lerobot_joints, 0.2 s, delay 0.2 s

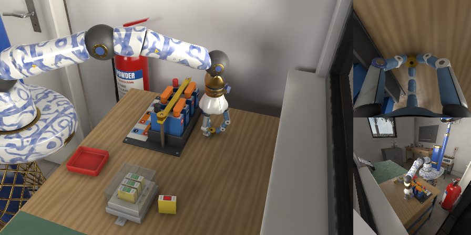R joints -18 67 6 42 -5 71 68, 666 224 18, 1 1 -100, 70 -72 0, 23, tips 0 -20 146, 17 10 145, -17 9 146. Torso joints 481. Base. Camera 825 -585 692, -26 75 -61, 94 33 0
{"j1.pos": -18.2, "j2.pos": 67.2, "j3.pos": 5.8, "j4.pos": 41.7, "j5.pos": -5.4, "j6.pos": 70.5, "j7.pos": 68.0, "grip.pos": 16, "thumb_x.pos": 0.0, "thumb_y.pos": -20.3, "thumb_z.pos": 145.7, "index_x.pos": 16.6, "index_y.pos": 9.5, "index_z.pos": 145.5, "middle_x.pos": -16.6, "middle_y.pos": 9.5, "middle_z.pos": 145.7, "t1.pos": 481.3, "forward.pos": 0.0, "left.pos": 0.0, "turn_left.pos": 0.0}

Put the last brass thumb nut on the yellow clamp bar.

{"j1.pos": -18.1, "j2.pos": 64.3, "j3.pos": 6.4, "j4.pos": 42.1, "j5.pos": -5.8, "j6.pos": 72.5, "j7.pos": 64.8, "grip.pos": 6, "thumb_x.pos": 0.0, "thumb_y.pos": -7.6, "thumb_z.pos": 140.6, "index_x.pos": 1.9, "index_y.pos": 1.5, "index_z.pos": 137.7, "middle_x.pos": -1.4, "middle_y.pos": -0.4, "middle_z.pos": 136.8, "t1.pos": 481.4, "forward.pos": 0.0, "left.pos": 0.1, "turn_left.pos": 0.0}
